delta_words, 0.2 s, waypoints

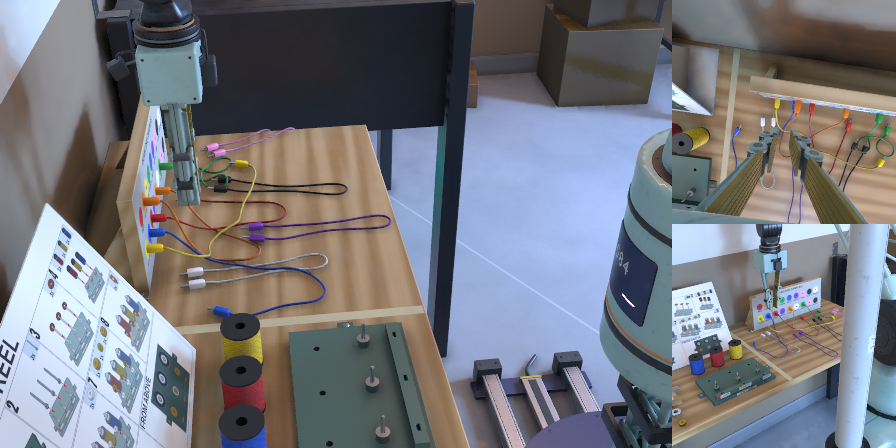R -241 617 1035, -1 100 1, -12 -1 99, 22. Base. Camera 766, -1 56 83, 100 2 0

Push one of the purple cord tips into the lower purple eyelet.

R right 36 down 27 away 37 ccw 1 B500500500
